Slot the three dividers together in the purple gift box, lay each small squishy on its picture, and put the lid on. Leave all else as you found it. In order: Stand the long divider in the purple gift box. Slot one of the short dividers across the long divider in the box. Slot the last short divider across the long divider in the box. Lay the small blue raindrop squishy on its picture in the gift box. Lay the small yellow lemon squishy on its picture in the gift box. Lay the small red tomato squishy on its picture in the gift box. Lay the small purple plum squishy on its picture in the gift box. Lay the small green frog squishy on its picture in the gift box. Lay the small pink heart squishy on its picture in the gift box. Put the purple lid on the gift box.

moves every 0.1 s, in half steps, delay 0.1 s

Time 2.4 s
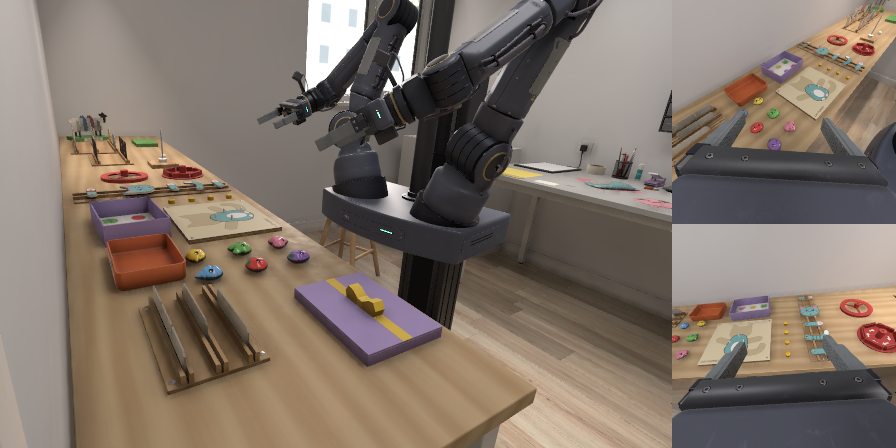C518 R453527558424542451445500584110e543448555 L501524438418553522529506595110e608448452

hold
B505502502
B517507506
B529513510
B535517513
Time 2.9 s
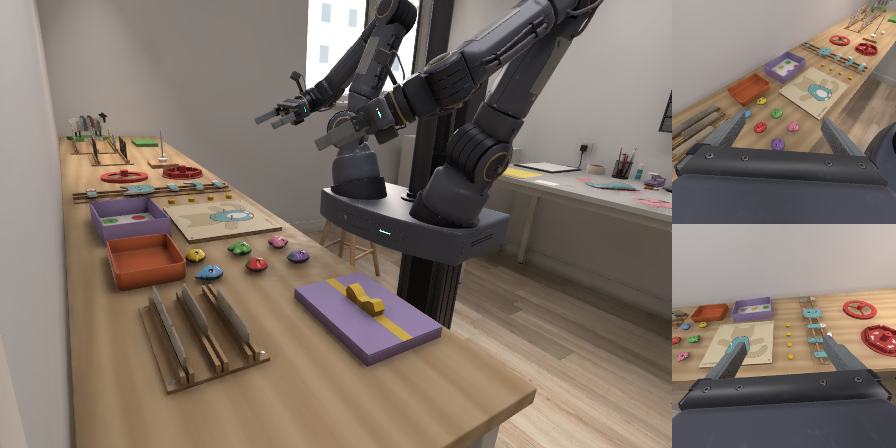C518 R451527553424541449444500583110e542448551 L501523433417553520528507596110e607448449

B532515512
B521509508
hold
hold
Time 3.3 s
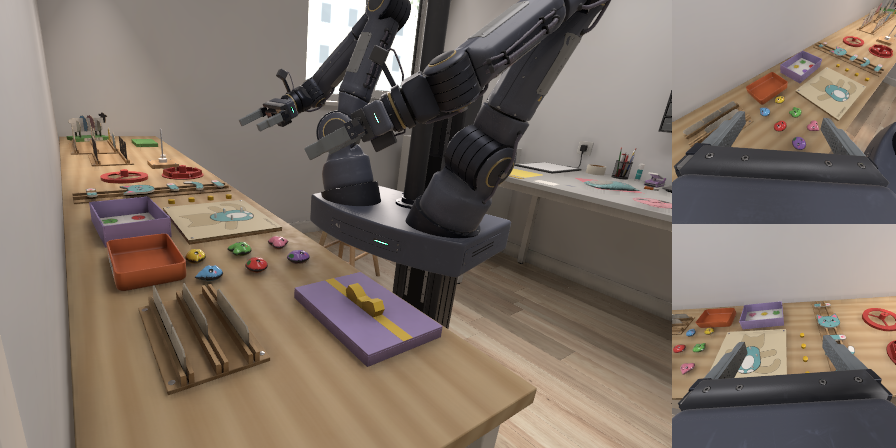C518 R444527535426542448442500581110e535448537 L498524418417553518525506597110e604448437

hold
hold
hold
hold
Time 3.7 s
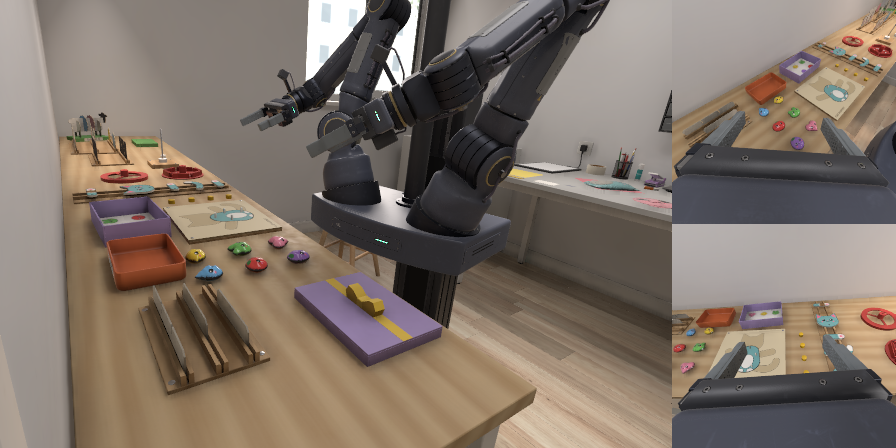C518 R445527537426542447442500582110e535448538 L498524419417553518525506597110e604448437

hold
R502502486500496500460
R501504468502492501460
R502508444503486499460
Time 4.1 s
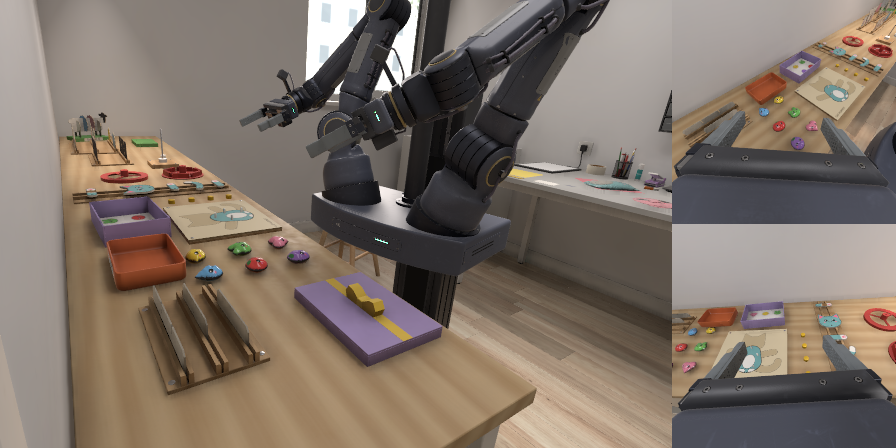C518 R445527535427542446440500580110e535448538 L498524419417553518525506597110e604448437

R504510425504482500500
R504512408504478500460
R505514398505476498460
R504514393505474498460
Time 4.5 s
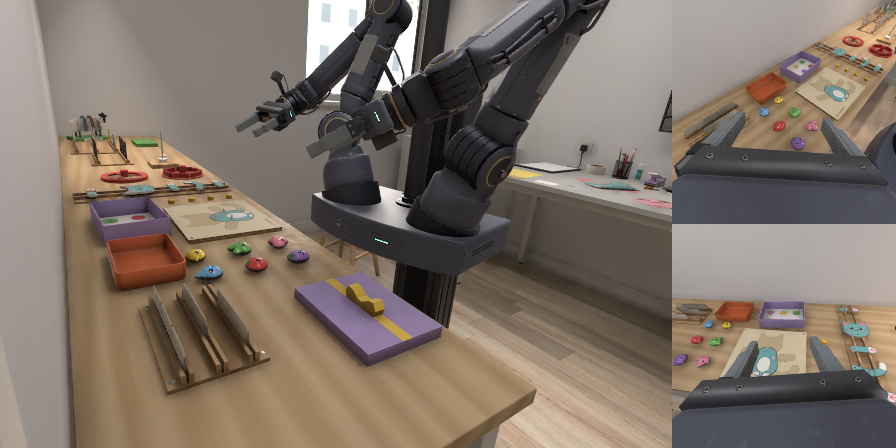C518 R446530517436544437429497571067e537449540 L498524419417553518525506597110e604448437

R504514393504474500464
R504516393504474500500
R507516392504474500500
R505514396504474500500
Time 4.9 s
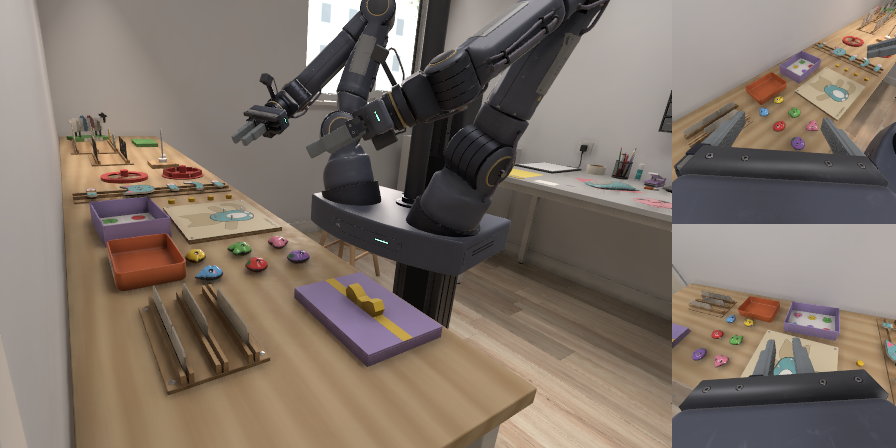C518 R446533493450548428417496555024e529448549 L498524419417553518525506597110e604448437

R506514394504472500500
R506514394504474500500
R506514394504474500500
R504514393505474498500
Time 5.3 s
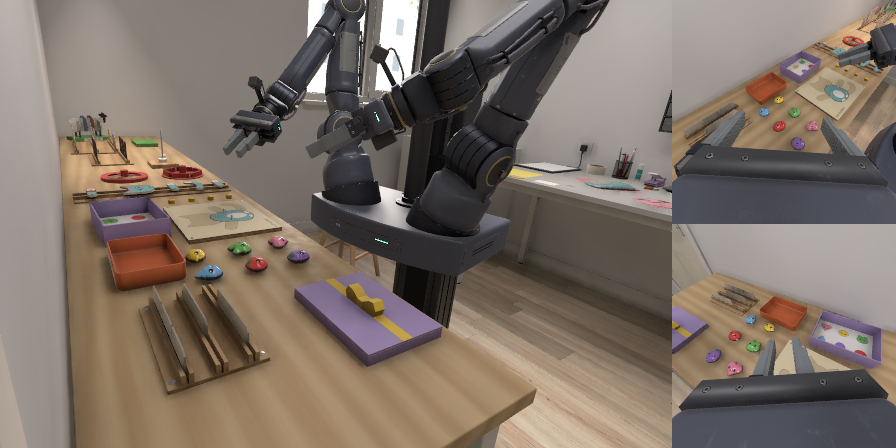C518 R448537470465551422407494537024e507446552 L498524419417553518525506597110e604448437

R503514395505474498500
R507514392504474500500
R506514394504474500500
R505514396504474500500
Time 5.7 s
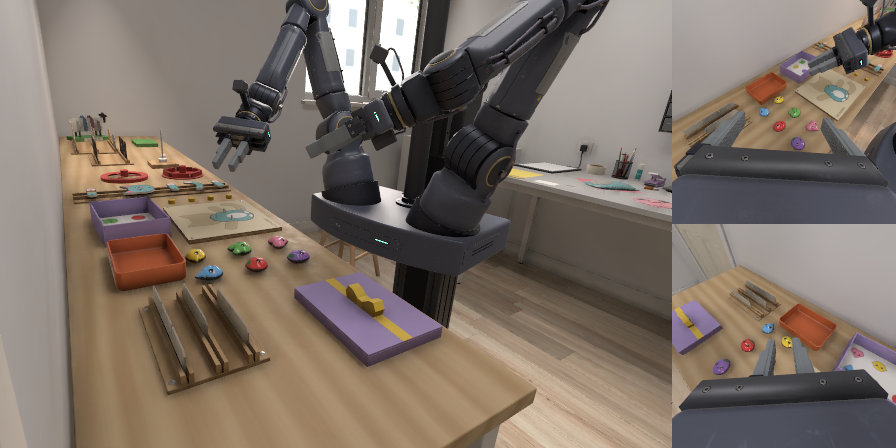C518 R449540446482555419402494518024e482449544 L498524419417553518525506597110e604448437

R505514398504474500500
R505512411504476500500
R502510425503480499500
R501508431503484499500
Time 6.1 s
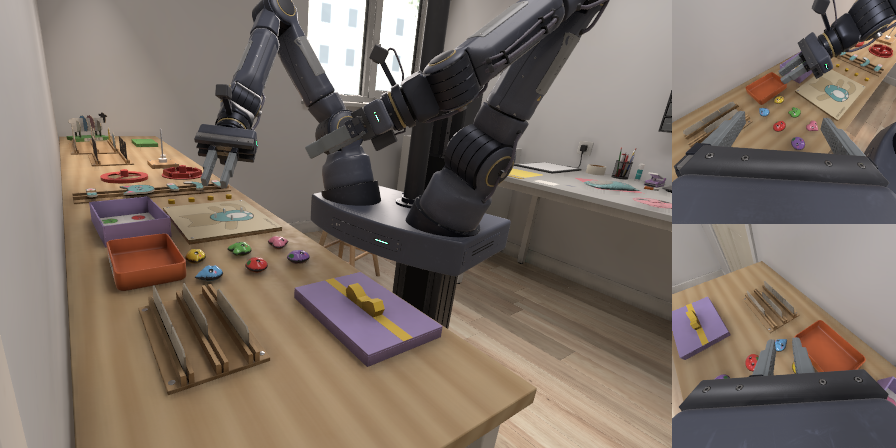C518 R450544425497558419400494499024e463457532 L498524419417553518525506597110e604448437

R505510417504480500500
R507512403504476500500
R506514400506474501500
R507514401507474499500
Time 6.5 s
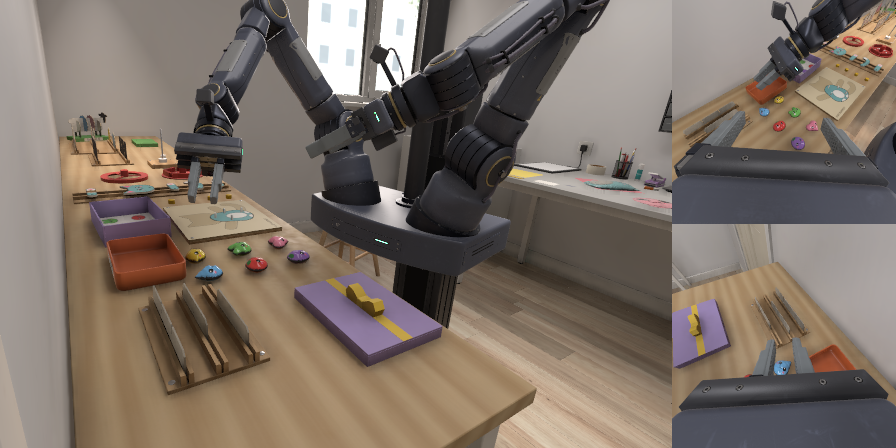C518 R451547406511561422402495482024e459460513 L498524419417553518525506597110e604448437

R507514401505474498500
R505514402504476500500
R504512399504476500500
R505512402503476499500
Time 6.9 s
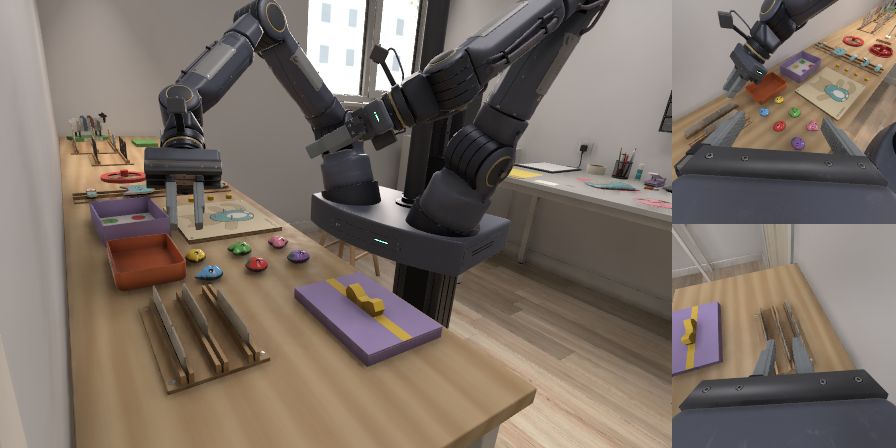C518 R452550383527565429407498463024e461468489 L498524419417553518525506597110e604448437

R506520405503476499500
R504526415503478499500
R502540440502484501500 L501498503
R502554466500492500500
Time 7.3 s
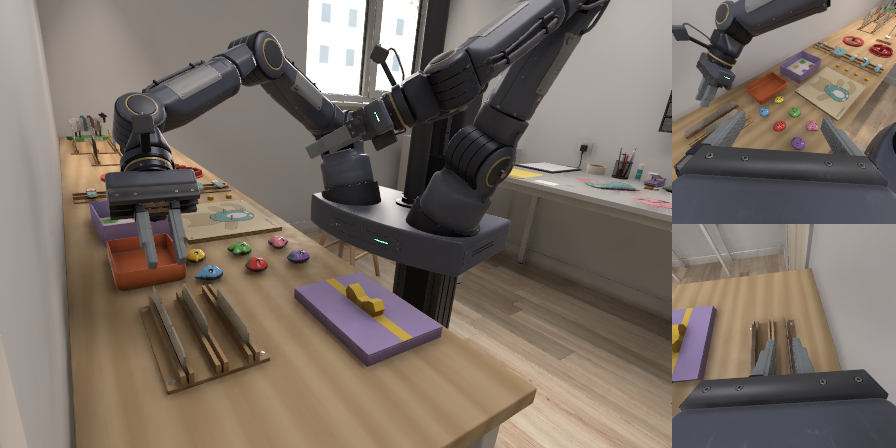C518 R453556363540567437415500447024e462487468 L498524419417553518525506597110e604448437

R499548487498498499500
R497532497
R497514501
R499504502
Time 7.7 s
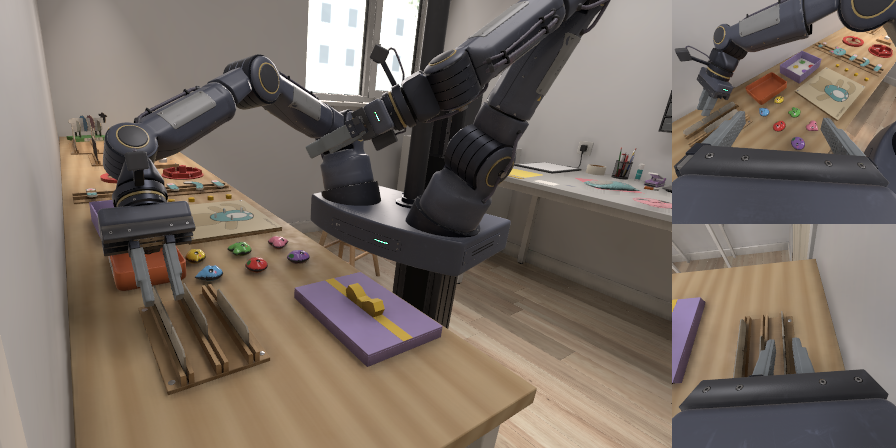C518 R453566360541567438417501445024e462498462 L498524419417553518525506597110e604448437

R501500503
hold
hold
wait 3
R500496504
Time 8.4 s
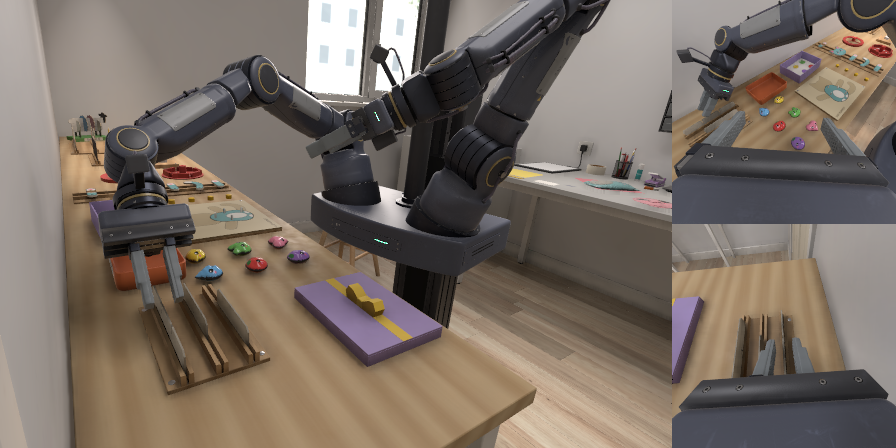C518 R453566360541567438417500445024e461498462 L498524419417553518525506597110e604448437

hold
R501496503
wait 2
R501506503
R502516505
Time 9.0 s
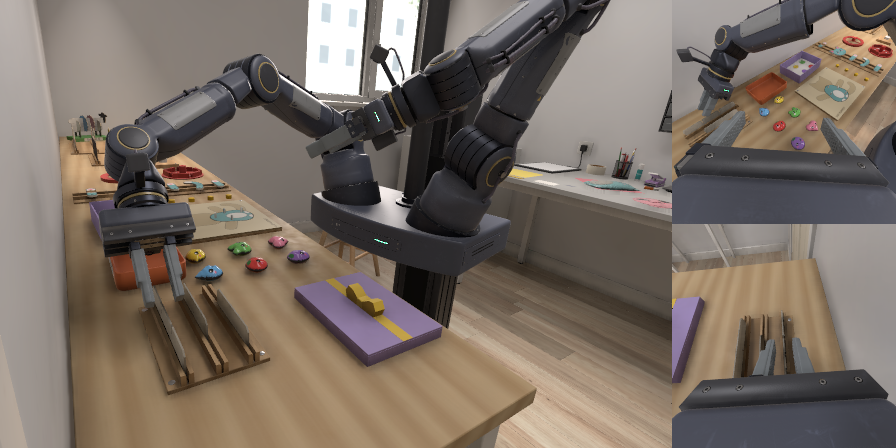C518 R453566361541567438417500445024e461498463 L498524419417553518525506597110e604448437

R502526505
R501530503
R501528503
R501520503
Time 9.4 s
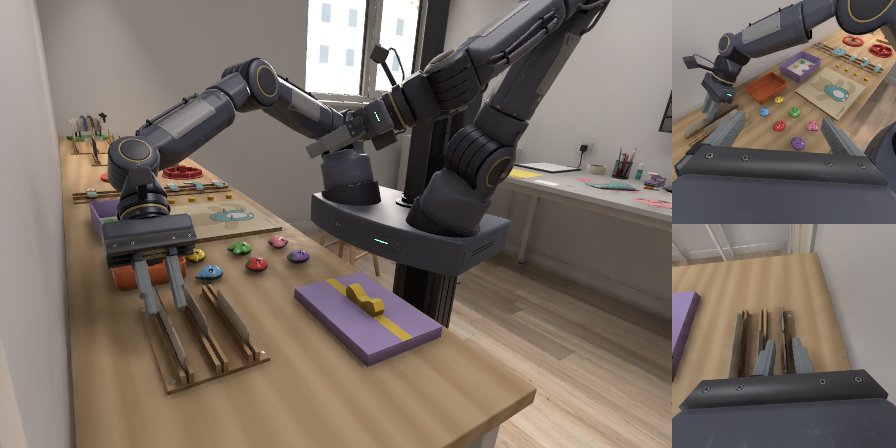C518 R454571361541567438417500445024e461500462 L498524419417553518525506597110e604448437

hold
R501500503
R501498503500500500476
hold
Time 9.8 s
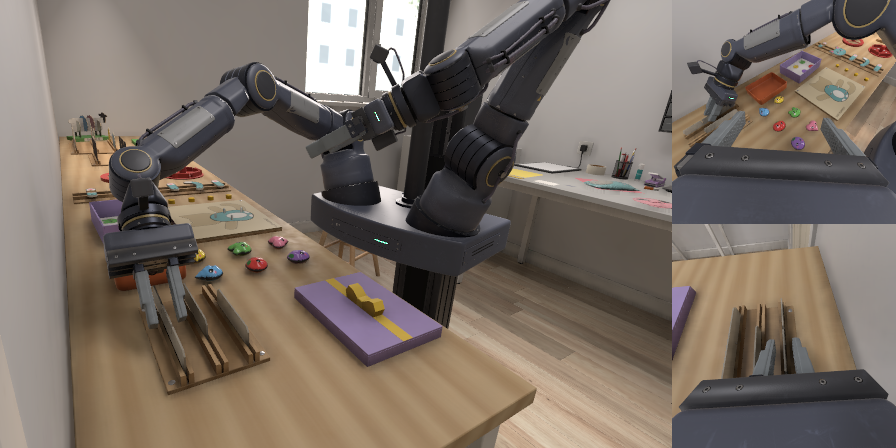C518 R454574361541567438416500445024e460502462 L498524419417553518525506597110e604448437

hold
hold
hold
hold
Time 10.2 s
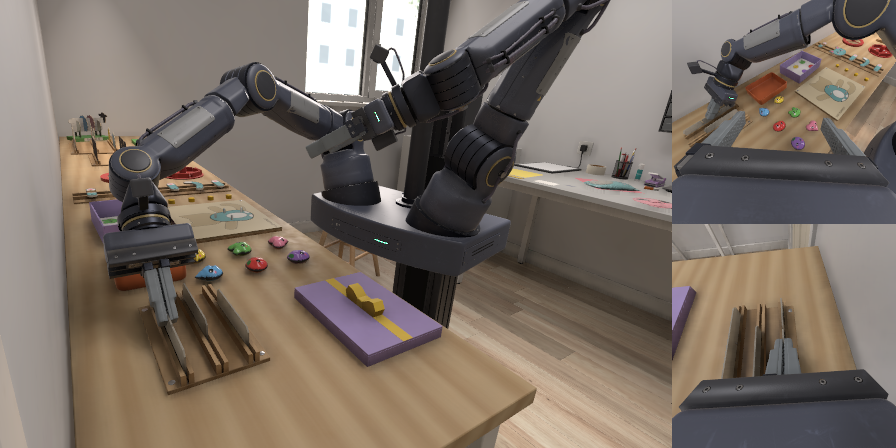C518 R454574361541567438416500445001e460502462 L498524419417553518525506597110e604448437

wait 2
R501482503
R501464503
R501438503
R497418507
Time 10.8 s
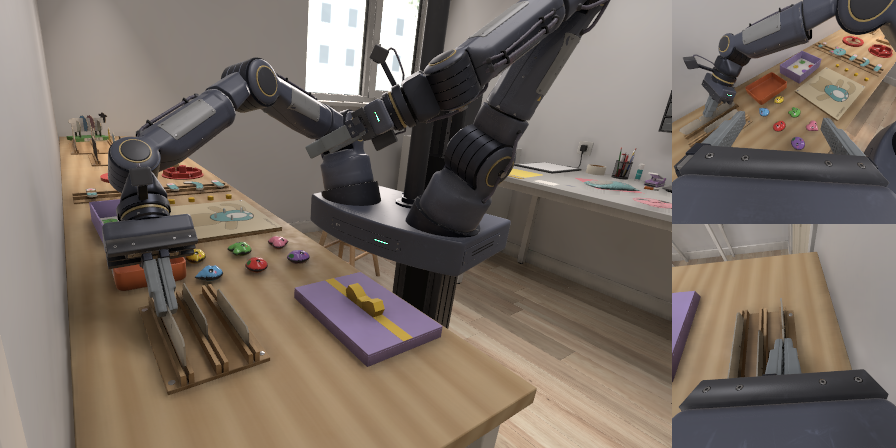C518 R454569361541567438416500445002e461500463 L498524419417553518525506597110e604448437

R487410525
R473418547
R459448572500498500500
R449478589
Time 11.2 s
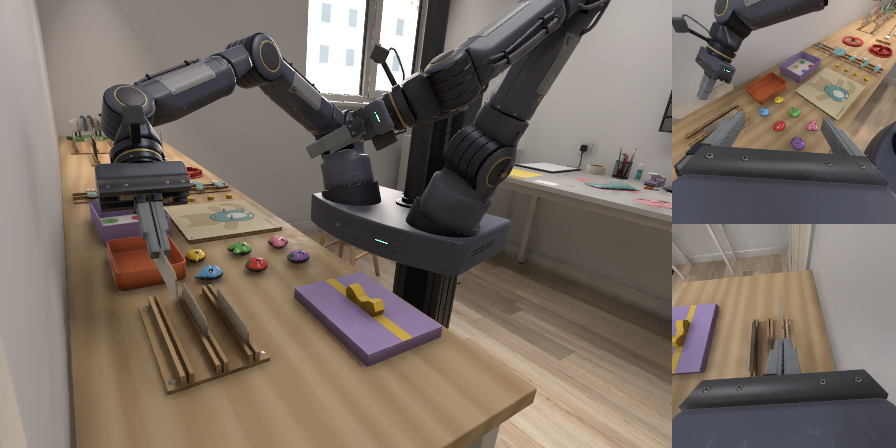C518 R449551368541567438416500445001e461488469 L498524419417553518525506597110e604448437

R444492596500498500500
R444496596
R444500596500498500500
R444500596
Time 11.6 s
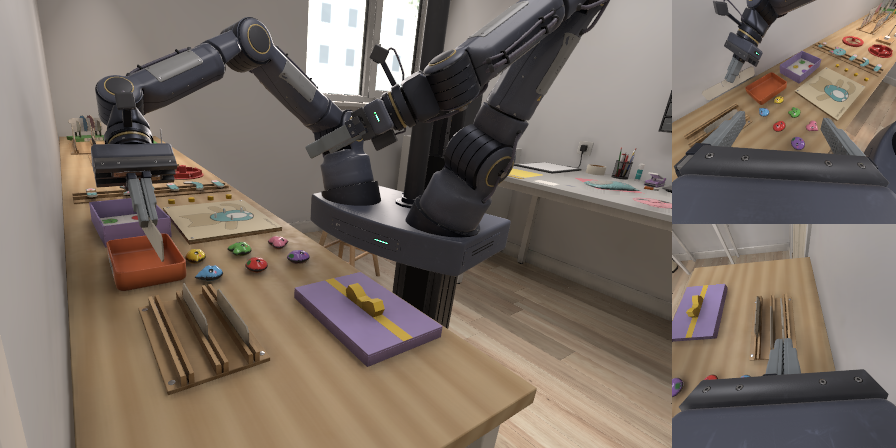C518 R437550389542567438417500444001e454479483 L498524419417553518525506597110e604448437

R447498595500496500500
R444498596
R443500598
R444500596502498501500
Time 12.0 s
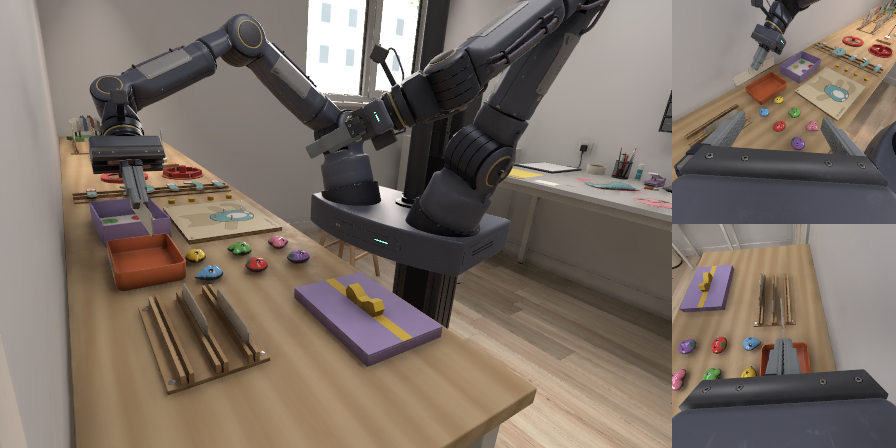C518 R424550410542567439418500443001e449476495 L498524419417553518525506597110e604448437

R445498594
R445498594500498500500
R445498594
R443500598500498500500
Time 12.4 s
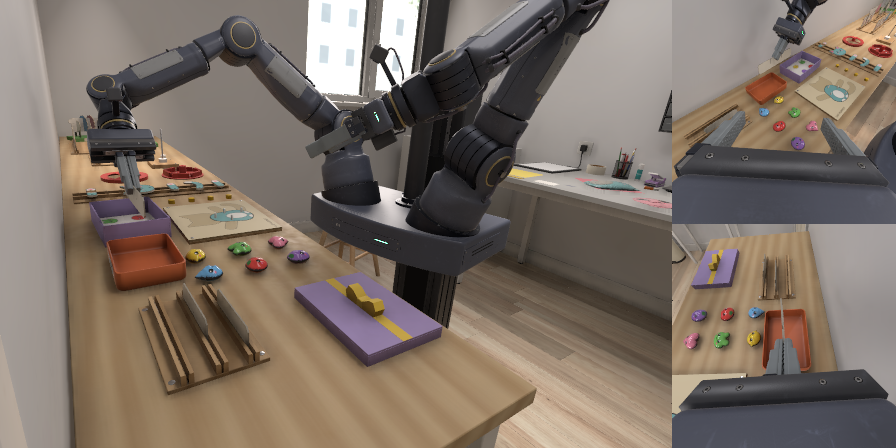C518 R412550431543567439419500442001e445476506 L498524419417553518525506597110e604448437

R445498594
R444498596500498500500
R446504596
R448514591500498500500
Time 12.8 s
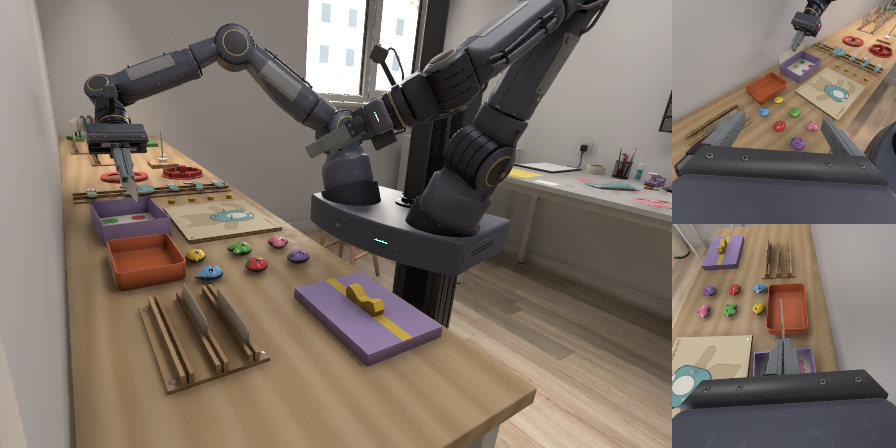C518 R399550452544567440419499441001e440479514 L498524419417553518525506597110e604448437

R464538563
R480556537
R491552516
R498534504
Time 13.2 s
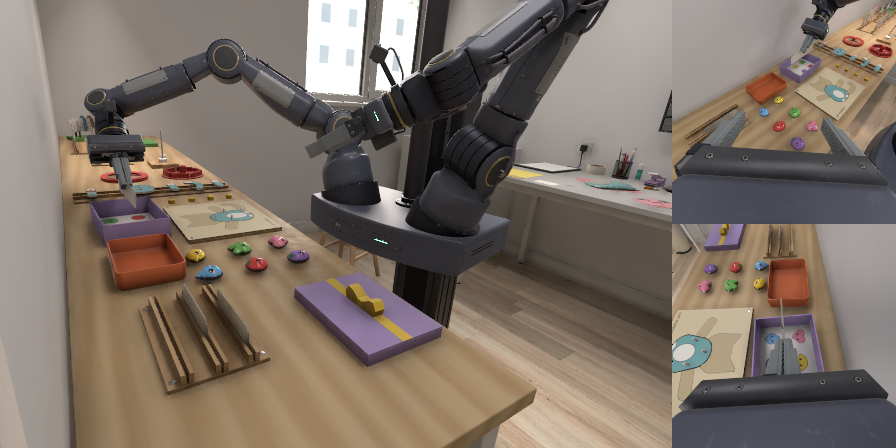C518 R391559464544567440420500440001e435487519 L498524419417553518525506597110e604448437

R503516499
hold
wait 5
R503500499
R505500498
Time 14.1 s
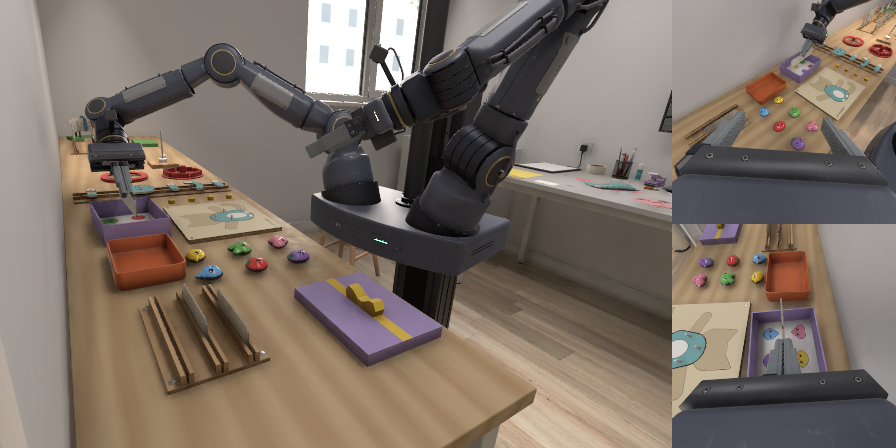C518 R391562464544567440420500440001e434489519 L498524419417553518525506597110e604448437

hold
R502496501
hold
hold
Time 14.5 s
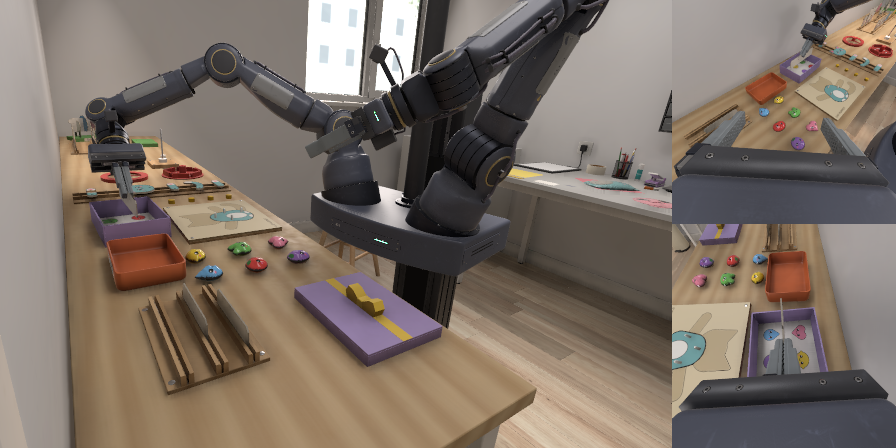C518 R392562464544567440420500440001e434489519 L498524419417553518525506597110e604448437

R502504501
R503508499500498500500
R503510499
R502508501
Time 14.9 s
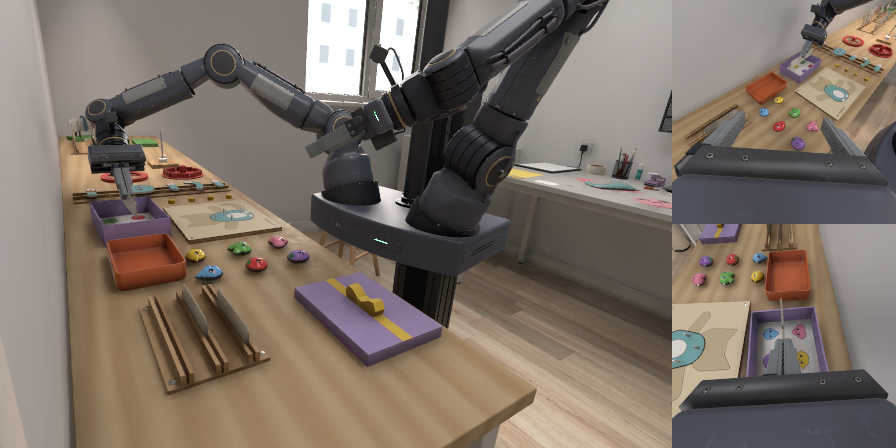C518 R392564464545567440420500440001e433490518 L498524419417553518525506597110e604448437

R502508501
R502510501
R502510501
R502508501
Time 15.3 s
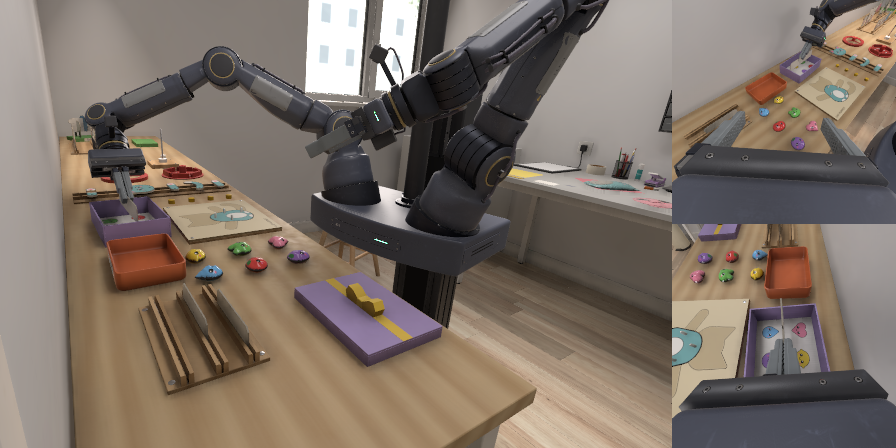C518 R391566464545567441420500440001e433491518 L498524419417553518525506597110e604448437

R502508501
R502510501
R502510501
R502508501
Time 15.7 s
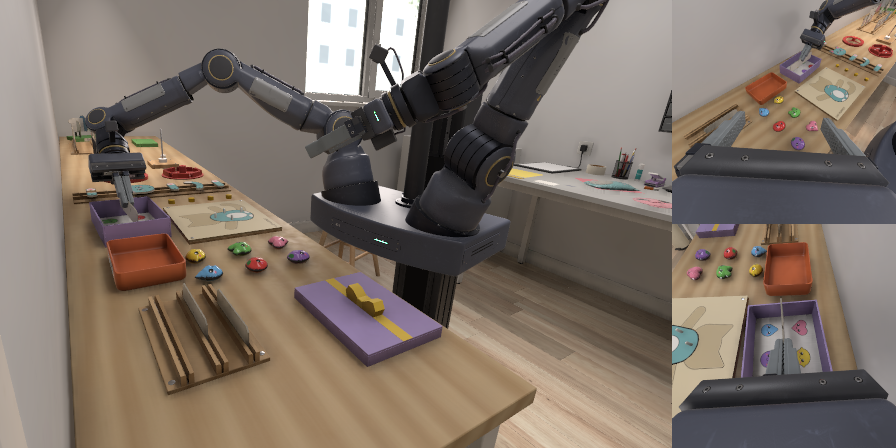C518 R391568464545567441420500440001e432493518 L498524419417553518525506597110e604448437

R503508499
R503510499
R502510501
R502508501
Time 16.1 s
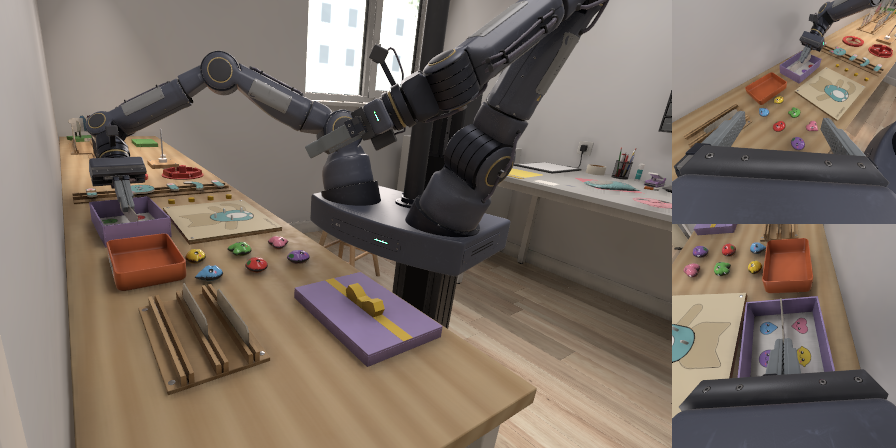C518 R392571464545567441420500440001e431494518 L498524419417553518525506597110e604448437

R502508501
R502508501
R502510501
R502508501
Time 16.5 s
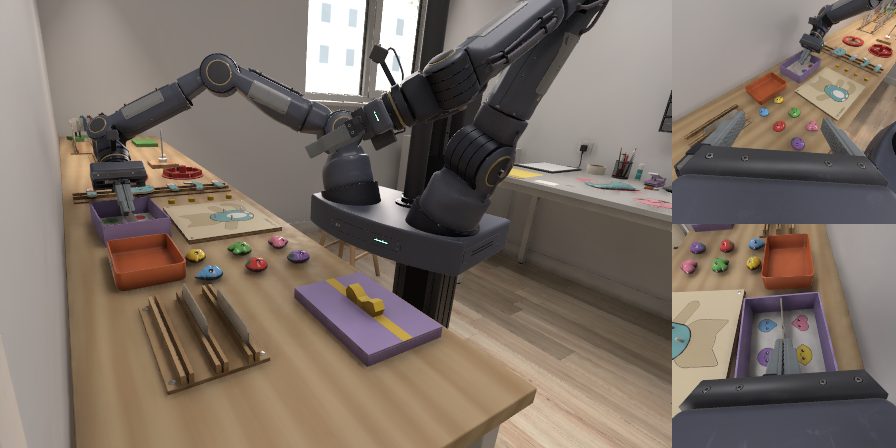C518 R391573464545567441420500440001e431495518 L498524419417553518525506597110e604448437

R502504501
hold
hold
R503500499500500500519
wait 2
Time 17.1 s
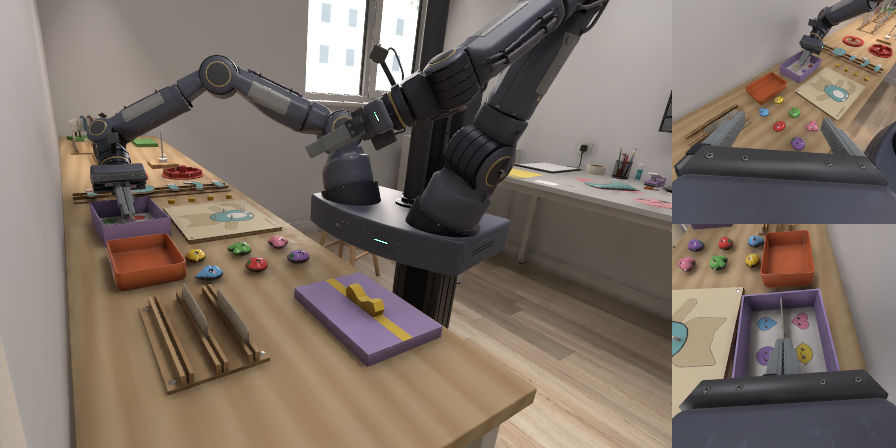C518 R391574464545567441420500440001e431496518 L498524419417553518525506597110e604448437

hold
hold
R502496501
hold
hold
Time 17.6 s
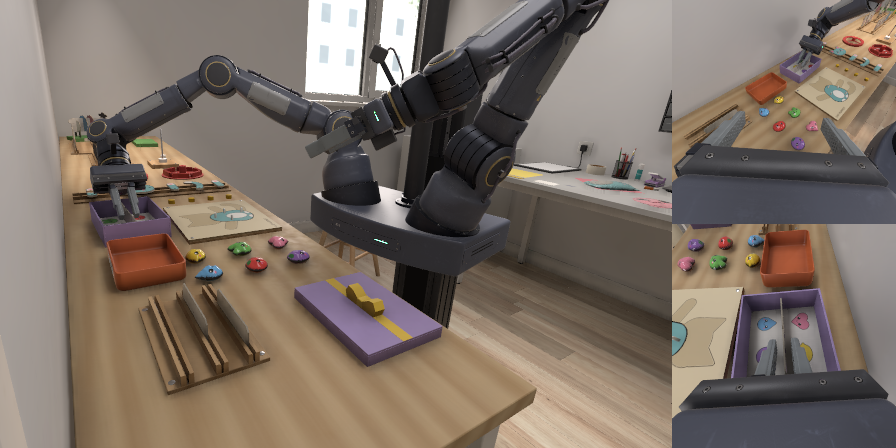C518 R391575464545567441420500440020e431496518 L498524419417553518525506597110e604448437

R502496501
R502494501
R502486501
R502474501
R504452500
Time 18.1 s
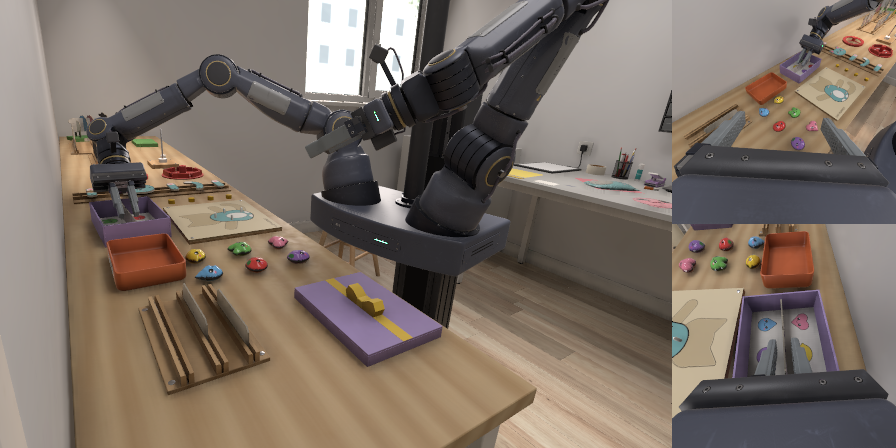C518 R391573464545567441420500440020e431496518 L498524419417553518525506597110e604448437

R505430498
R518420484500500500504
R537424459
R555444437500502500500
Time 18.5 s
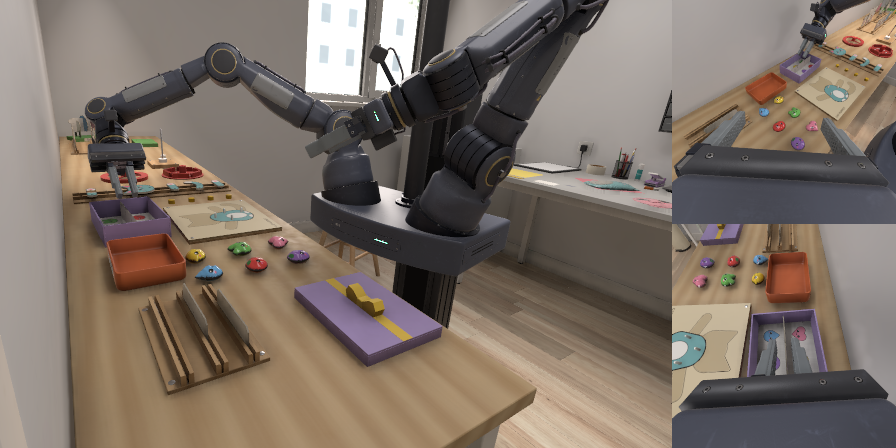C518 R393560463545567441420500440020e435487518 L498524419417553518525506597110e604448437

R566474426
R570492421500502500500e531464468
R572498418
R573498416500502500500
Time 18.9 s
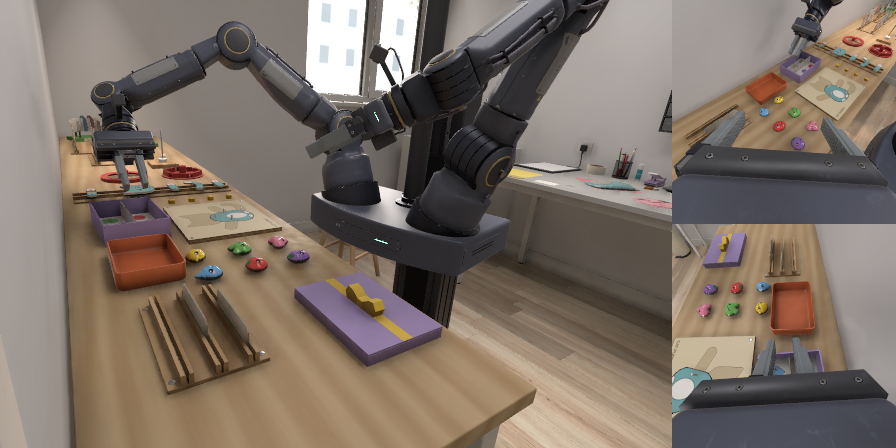C518 R406553447544567440419500441024e442477513 L498524419417553518525506597110e604448437

R575498417
R575496417500502500500
R572498418
R572498418
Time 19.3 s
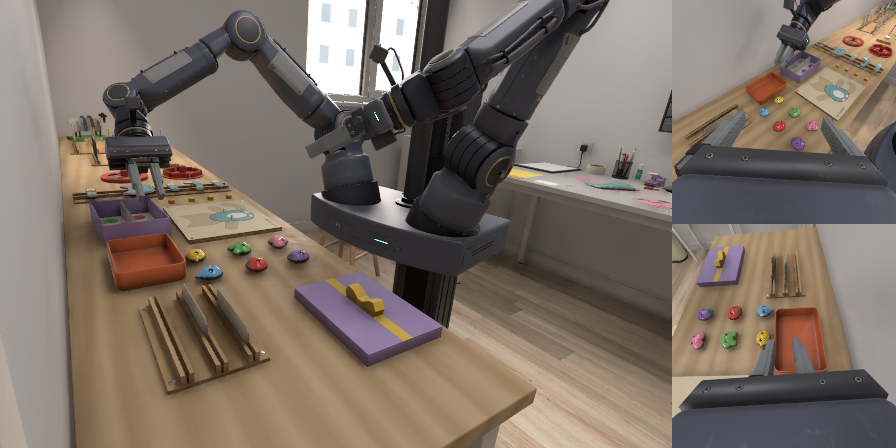C518 R422553428543567440419500442024e448472507 L498524419417553518525506597110e604448437

R571498420500502500500
R572498418
R570498421
R570498421497502501500
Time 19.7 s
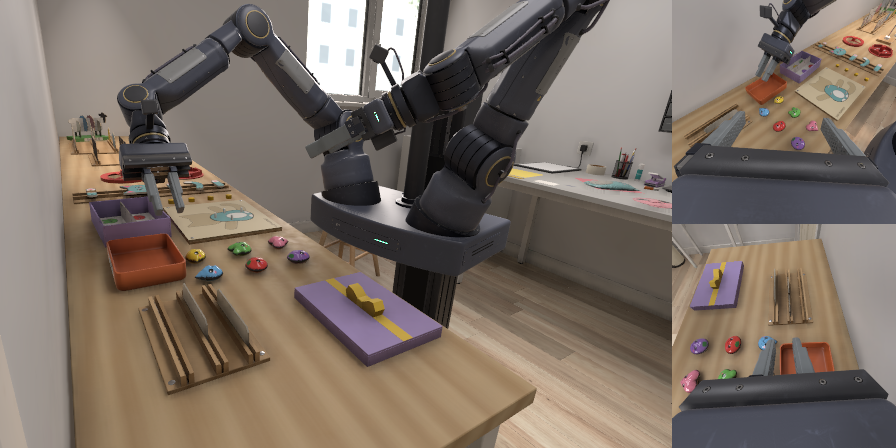C518 R438553409543567440418501443024e453471498 L498524419417553518525506597110e604448437

R571498420
R571498420500502500500
R572498418
R572500418500502500500
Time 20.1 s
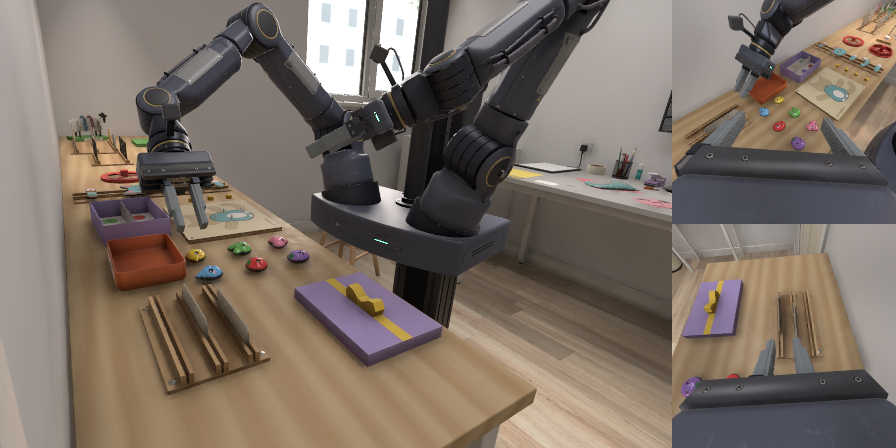C518 R454553391542567439418500443024e458472487 L498524419417553518525506597110e604448437

R570506421
R561524434498502499500
R537548459
R518556479500502500500
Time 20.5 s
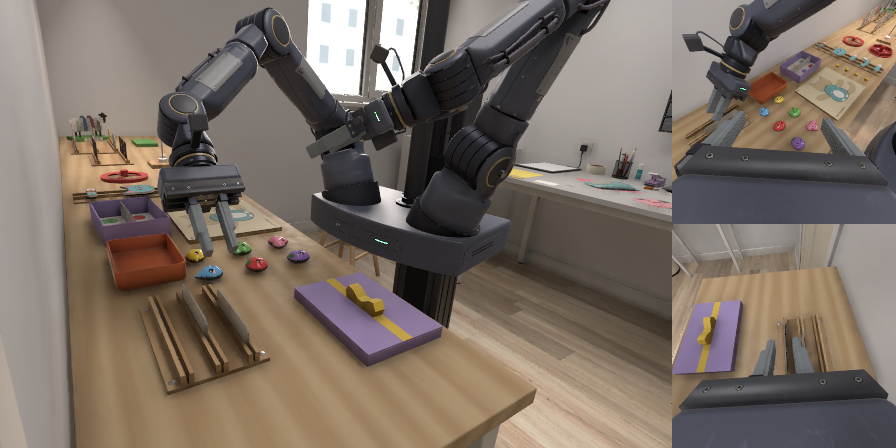C518 R469555374542567438417500444024e465476475 L498524419417553518525506597110e604448437

R507542494
R502524501
R498508504
R498502504
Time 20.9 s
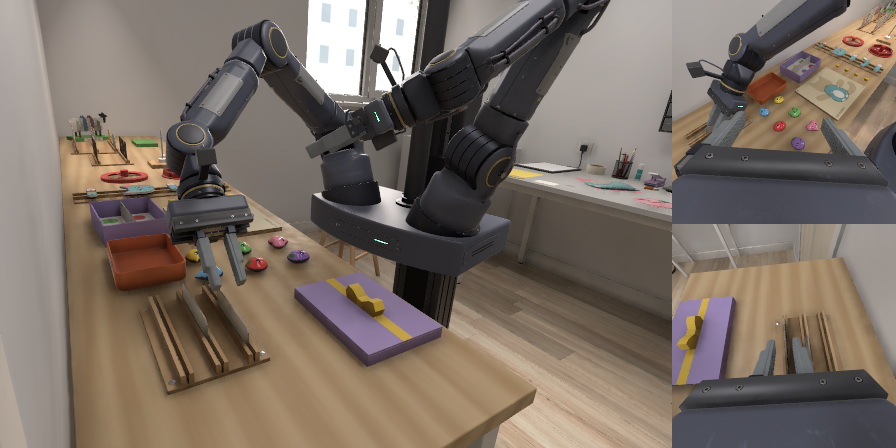C518 R471565371541567438416501445024e464482470 L498524419417553518525506597110e604448437

hold
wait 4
R498500504
hold
hold
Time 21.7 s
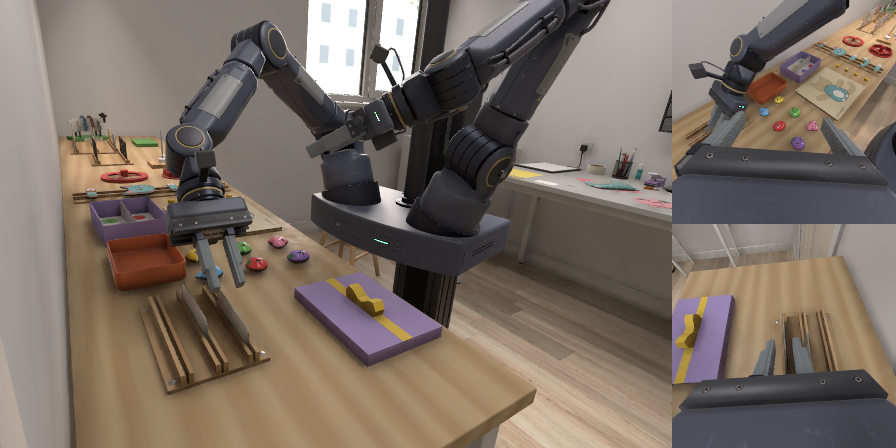C518 R471566371541567438416501445024e464482471 L498524419417553518525506597110e604448437

R501498503
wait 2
R501506503
R500516504
R498528504
R498532504
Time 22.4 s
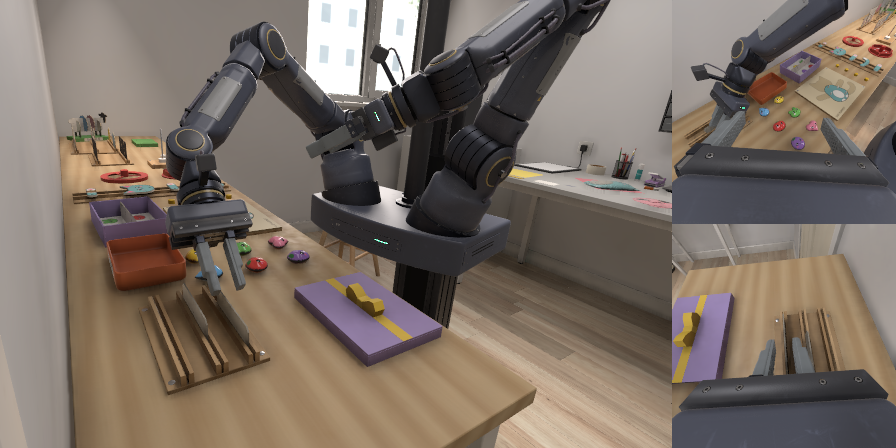C518 R471568372541567438416501445024e463483470 L498524419417553518525506597110e604448437

R501528503
R501520503
hold
hold
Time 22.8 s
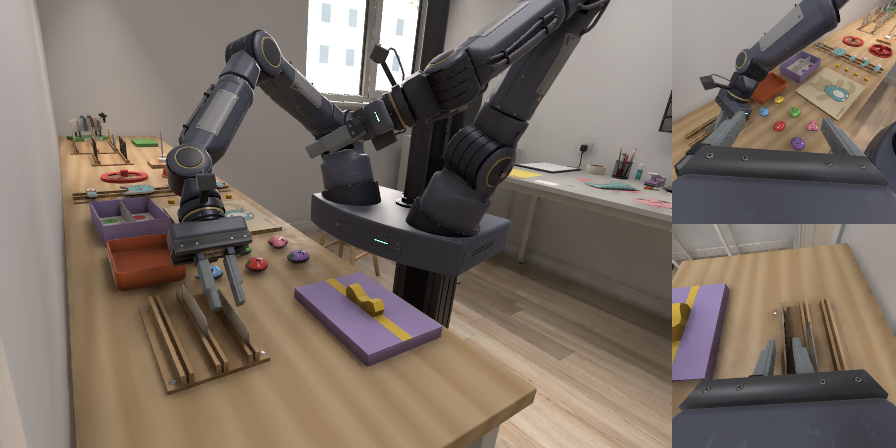C518 R470574372541567438416501445024e461487469 L498524419417553518525506597110e604448437

R501498503499500502476
hold
hold
hold
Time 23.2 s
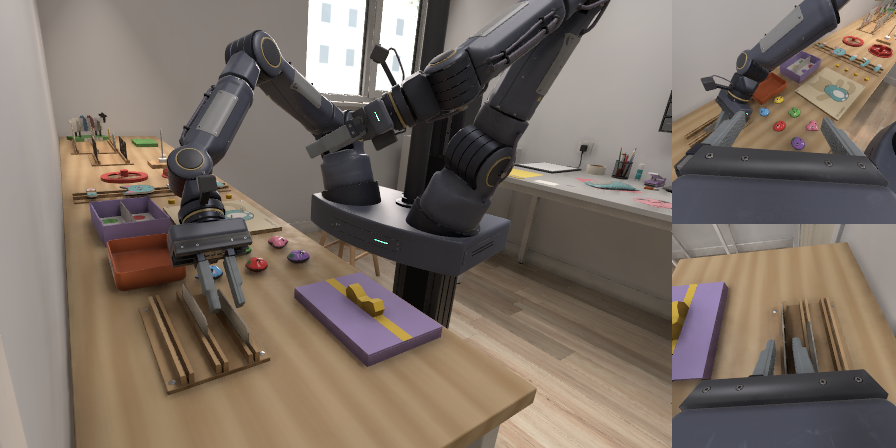C518 R470574372541567438416500445022e461487469 L498524419417553518525506597110e604448437

hold
hold
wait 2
R502484501
R502466501
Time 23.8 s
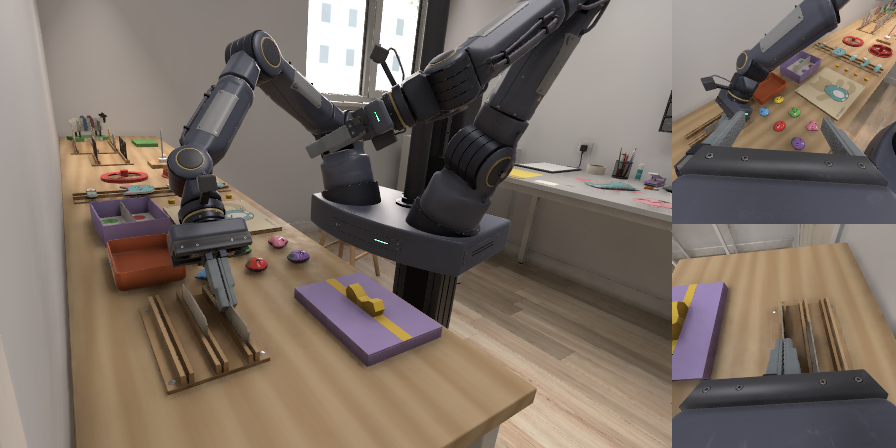C518 R470574372540567438416500445001e461487469 L498524419417553518525506597110e604448437

R501442503
R498424506500502500500
R486412518500508500500
R472418536500516500500
